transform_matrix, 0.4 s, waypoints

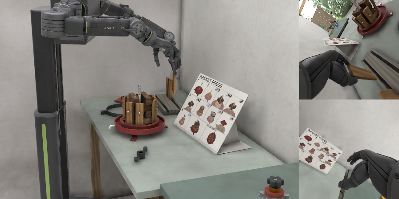R 491 -329 451, 20 19 -96, 89 38 26, 59, tips 12 4 105, 20 75 105, 6 75 106, -9 34 55, -18 33 50. L 489 432 213, 20 6 -98, -28 96 0, 21, tips 12 -16 105, 13 -61 105, 6 -37 55, -8 -34 49, -18 -33 45. Base. Camera 605 -2062 847, -10 95 -31, 99 11 1
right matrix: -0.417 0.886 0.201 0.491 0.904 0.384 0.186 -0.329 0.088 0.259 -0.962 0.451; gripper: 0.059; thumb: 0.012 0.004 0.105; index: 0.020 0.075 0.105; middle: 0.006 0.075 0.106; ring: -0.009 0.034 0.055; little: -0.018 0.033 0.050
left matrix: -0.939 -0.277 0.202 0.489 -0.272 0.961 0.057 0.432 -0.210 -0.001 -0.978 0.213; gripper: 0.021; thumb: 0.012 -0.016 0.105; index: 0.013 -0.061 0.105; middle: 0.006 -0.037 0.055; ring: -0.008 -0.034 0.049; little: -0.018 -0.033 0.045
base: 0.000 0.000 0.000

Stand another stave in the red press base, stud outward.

right matrix: -0.417 0.887 0.199 0.492 0.904 0.384 0.186 -0.329 0.089 0.258 -0.962 0.450; little: -0.018 0.033 0.049
left matrix: -0.974 -0.083 0.209 0.512 -0.081 0.997 0.017 0.338 -0.209 -0.001 -0.978 0.266; gripper: 0.006; thumb: 0.013 -0.028 0.102; index: 0.014 -0.049 0.102; middle: 0.006 -0.038 0.053; ring: -0.008 -0.035 0.048; little: -0.018 -0.034 0.044
